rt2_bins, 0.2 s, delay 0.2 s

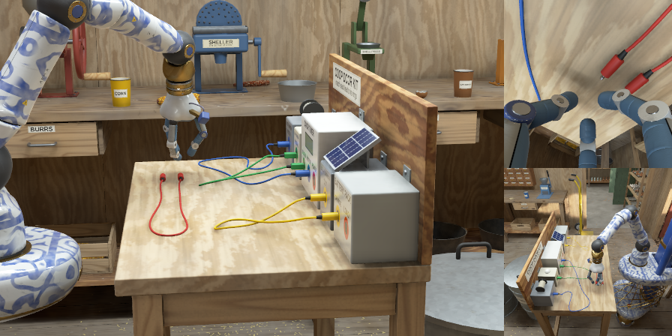R 454 307 61, 1 24 -97, -100 -3 -2, 26, tips 0 -21 147, 18 10 147, -19 11 146. Base. Camera 344 -1594 474, 14 96 -23, 99 -15 -1

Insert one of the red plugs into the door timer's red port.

0 128 128 128 128 128 128 208 128 128 128 128 128 128 128 128 128 124 117 128
